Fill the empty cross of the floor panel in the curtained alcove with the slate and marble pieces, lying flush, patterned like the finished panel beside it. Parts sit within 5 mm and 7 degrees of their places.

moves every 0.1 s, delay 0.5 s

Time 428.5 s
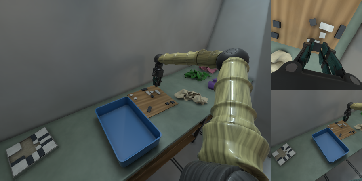C537 R545648467500600501446500584025e606551370

R454496470500498501500e487493505
R456499471499498501500e484494506
R457500472499498501500e481493507
R458501472499498501500e479491507
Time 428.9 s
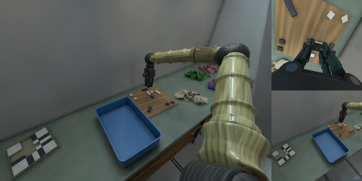C537 R526642455501600500443500582025e604546372

R456500471499498501500e476490507
R452498469500498500500e474490507
R451498467500498500500e471489507
R452499468500498500500e469490507
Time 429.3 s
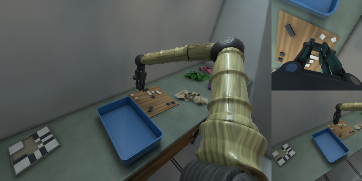C537 R511640445501600501441500581025e602543376

R453499469500498500500e468491507
R455500470500498501500e467491506
R455500470500498501500e465491505
R453499469499497500500e462493505
